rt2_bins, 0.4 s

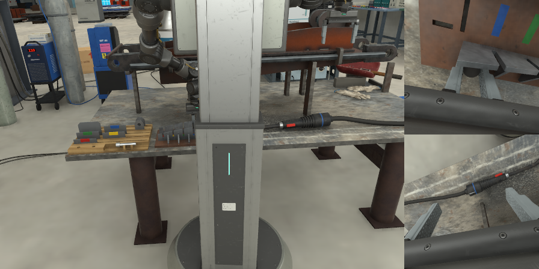R 356 -462 463, 0 0 -100, 0 100 0, 110. L 445 162 34, -1 0 -100, -13 99 0, 26. Base. Camera -1046 3 678, 90 8 -42, 8 -100 -4

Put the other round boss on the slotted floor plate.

0 128 128 128 128 128 128 0 128 128 125 128 128 128 255 128 128 128
